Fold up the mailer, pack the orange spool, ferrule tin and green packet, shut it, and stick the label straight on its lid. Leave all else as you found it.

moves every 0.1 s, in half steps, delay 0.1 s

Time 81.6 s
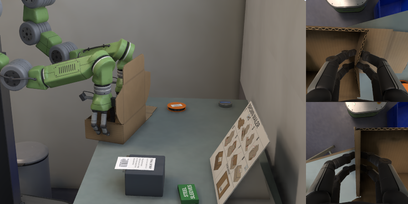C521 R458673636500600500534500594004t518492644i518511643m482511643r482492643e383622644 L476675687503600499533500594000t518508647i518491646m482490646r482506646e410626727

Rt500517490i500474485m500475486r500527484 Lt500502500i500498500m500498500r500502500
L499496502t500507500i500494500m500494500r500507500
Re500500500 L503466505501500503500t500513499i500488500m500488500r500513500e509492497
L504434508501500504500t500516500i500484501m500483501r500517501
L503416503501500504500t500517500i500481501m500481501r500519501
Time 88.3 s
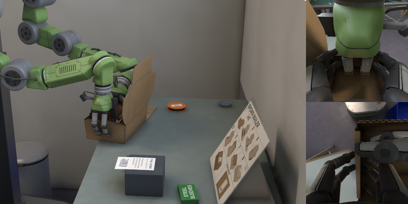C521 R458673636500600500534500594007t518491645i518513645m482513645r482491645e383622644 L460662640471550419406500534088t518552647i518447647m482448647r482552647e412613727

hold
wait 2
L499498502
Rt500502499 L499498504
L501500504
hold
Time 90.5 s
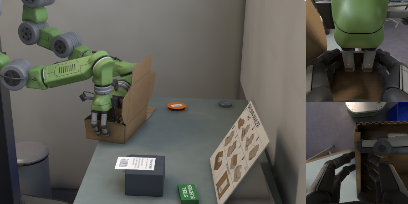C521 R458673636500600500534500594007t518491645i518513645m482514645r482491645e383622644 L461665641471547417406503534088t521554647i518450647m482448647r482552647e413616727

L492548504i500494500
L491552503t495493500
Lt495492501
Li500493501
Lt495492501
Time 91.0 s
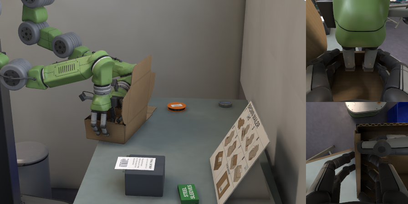C521 R458673636500600500534500594007t518491645i518513645m482514645r482491645e383622644 L461666641471546416406503534088t521554646i518450646m482448647r482552647e414616727

Lt494491501i500492501
Li500492500
L493552502t494491501i500491500
L493552502t494490501
Rt500504498i501494498m501494498r500507497 L493548502t495491500i500498500m500502500r500497500
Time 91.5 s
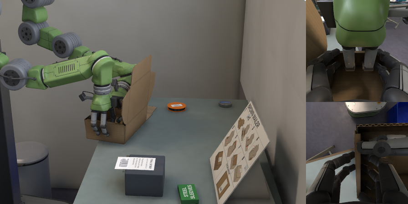C521 R458673636500600500534500594007t518491645i518513645m482514645r482491645e383622644 L461665641471546416406503534088t521554646i518450647m482448647r482552647e414616727

Rt500512494i500482492m500483492r500519490 L494524506t497491500i500503500m500508500r500492500
Rt500520489i500471484m500471485r500530482 L496496511t497492500i500504500m500510500r500495500
Rt500521488i500470482m500470483r500530480 L503472524513500500500t498494500m500504500r500495500
Rr500529481 L512452540512502496500t499497500m500504500r500495500e489486513
Re502500501 L522448566518504489500t500499500i500505500e494494517
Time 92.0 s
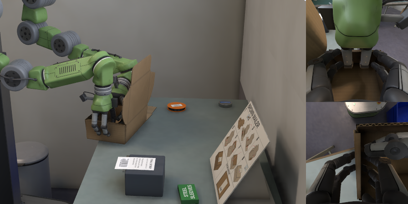C521 R458674636500600500534500594003t518492644i518512644m482512644r482493644e383622644 L461662644471551419406500534078t518547646i518453647m482455647r482546647e412614728

L530462596526508483500t500498500i500505500
L539472618533510477500t500497500r500499500
L543480626535512476500t500499500i500501500m500502500r500498500
L544484628534518473500t500490499i500516498m500516498r500484498
L545488626529526470500t500498500i500501500m500500499r500500499
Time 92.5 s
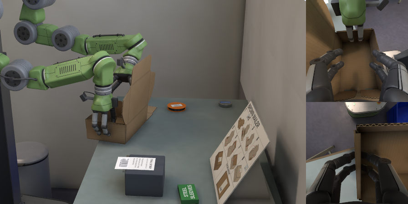C521 R458673636500600500534500594003t518493644i518512644m482512644r482493644e383622644 L471655671476573436409507542071t518544646i518458647m482459647r482541647e411610733

L544492624522540465500m500496500r500504500
L541498619519552462500
L540500616516560459500
R498500499 L538500614513564460500m500499500
R497500497508500496500 L537502613511568461500
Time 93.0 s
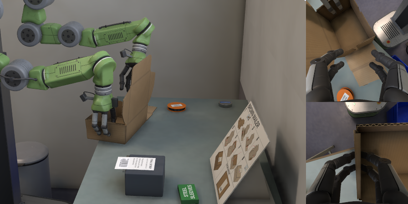C521 R459673636500600500534500594003t518492644i518512644m482512644r482493644e383622644 L482654702482589457439524575067t518542646i518459647m482458647r482542646e416607738

R496500492517500493500 L535506611508568463500
R495500490524500491500 L533514604505568466500
R495500490524500491500 L531518597502570469500
R495500490524500491500 L530522588499572472500e527510526
R495502490521500492500 L527528578497566476500
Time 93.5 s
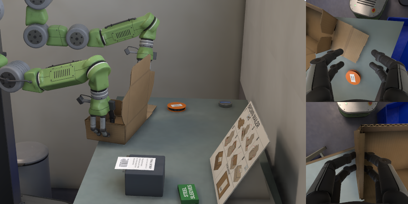C521 R458674634506598516533483593003t518493644i518512644m482512645r482493643e380623642 L492657729488594469501531595068t518542646i518459647m482458647r482542646e422610744

R495502490521500492500 L517544552497548482500
R494502492521500492500 L505558518499526489500
R496500494515500494500t500518490i500469482m500469482r500528483 L494550487499510496500
L488532473496504499500
R499500502498500499500 L489516477491502501500
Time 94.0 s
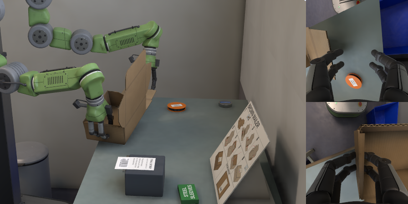C521 R458674633511594532532466589003t518493644i518512644m482512645r482493643e378623639 L494668736489595470532532589068t518542646i518459647m482458647r482542646e425617747

R499498504493500502500 L492504485486500504500
R500498506491500503500 L494494487i500498500
R502498507488500504500 L494484487i500497500m500496500
R501498509484500505500 L494486485
R501498509479500508500 L493496483503500499500i500496500m500495500
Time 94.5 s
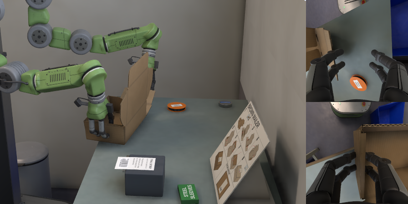C521 R458674634508597524532474591003t518493644i518512645m482512645r482493643e379623640 L493668732487592464531539587067t518542646i518460647m482460646r482542646e424617747

R503498511474500508500 L490498478507500498500
R504498514474500508500 L488494471512500496500
R503498511477500507500 L483480461515500494500m500496500
R503500511481500506500 L479468449514500496500
L475460435511500497500m500496501
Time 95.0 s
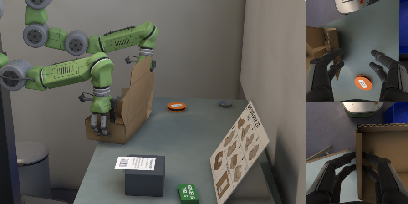C521 R458673635501600503533497594003t518492644i518511644m482512644r482492644e382622643 L490665725490595471532530590069t518542646i518458647m482458646r482542646e421617743

L472460425507500498500
L471468423i500501500
L471476421m500498500
L469484420496500501500m500498500
L469490420493500502500m500498500
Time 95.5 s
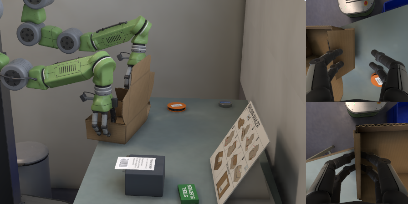C521 R459673635500600500533500594003t518492644i518511644m482511644r482492644e383622644 L484657706491597476532526591069t518542646i518457647m482457647r482542646e415613737

Re502498501 L472498432m500498500e495508484
L478506444
L481516454
L484522459
L487528464m500500499
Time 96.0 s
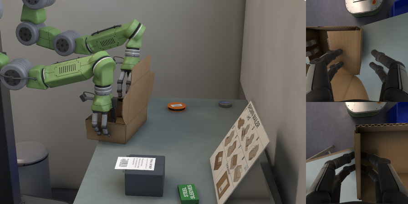C521 R459673636500600500533499594003t518492644i518511644m482511644r482492644e383621644 L478658691491596473532529590069t518542646i518457647m482456647r482542646e413615733

L488528471
L491520482m500501500
L496508494m500501500
hold
Lm500501500
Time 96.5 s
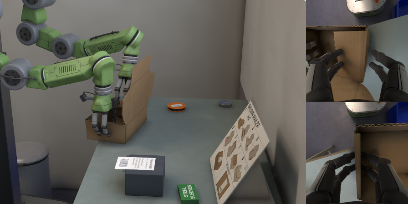C521 R459673636500600501533499594003t518492644i518511644m482511644r482492644e383621644 L476663685490596473532529590068t518542646i518458646m482457646r482542646e412618731

Lt500497500i500503500m500503500r500497500
L498500499t500495500i500505500m500505500r500495500
L498502499503500499500t500495500m500505500r500495500
L498504499505500497500t500495500i500505500m500505500r500495500
L498506499507500498500t500495500i500505500m500505500r500495500
L496508492515500494500t500495500i500505500m500505500r500495500
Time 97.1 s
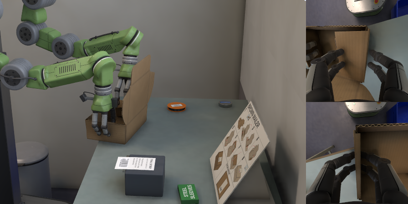C521 R459673636500600501533499594003t518492644i518511644m482511644r482492644e383621644 L476663685491596474532527591060t518537646i518461646m482462646r482537646e412618731

L496510488521500492500t500495500i500505500m500505500r500495500
L496514492521500492500t500501500i500505500m500505500r500500501
L498518499516500495500t500501500i500505500m500505500r500501500
L499522504512500496500i500505500m500505500
L499520504510500495500i500505500m500505500
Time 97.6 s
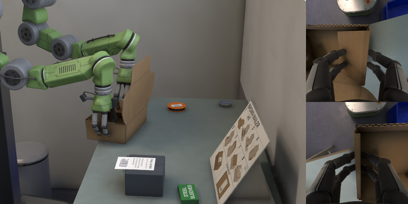C521 R459673636500600501533499594003t518492644i518511644m482511644r482492644e383621644 L476666684496599489533512594051t518534647i518467647m482467646r482534647e412618727

L500518506510500495500t500495499i500506499m500506499r500492499
L500516506509500497500t500493499i500508499m500507499r500490499
L500514506509500497500i500506499r500491499
L500514506509500497500t500495500i500507499m500507499r500492499
L500512506
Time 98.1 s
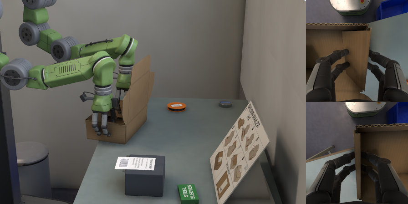C521 R459673636500600501533499594003t518492644i518511644m482511644r482492644e383621644 L476671685499600497533503594039t518528646i518473646m482474646r482528646e411620726

L500508506
L500506506t500498499i500505499m500504499r500495499
L501504509t500493499i500510498m500509498r500490498
L501504509t500493499i500510498m500510498r500490498
L501502509t500493499i500511498m500511498r500490498
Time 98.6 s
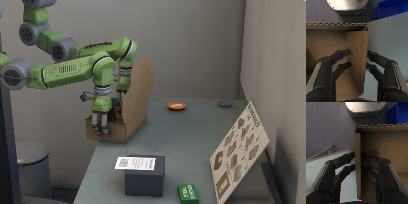C521 R459673636500600501533499594003t518492644i518511644m482511644r482492644e383621644 L476673687500600500533500594029t518523645i518478645m482479645r482522645e411621726

L500500506t500493498i500512497m500511497r500489497
L500500506t500493498i500512497m500511497r500488497
L500502506t500493498i500513495m500513496r500487496
L500504506t500493498i500515495m500514495r500487496
L500508506t500493498i500517494m500516494r500486495
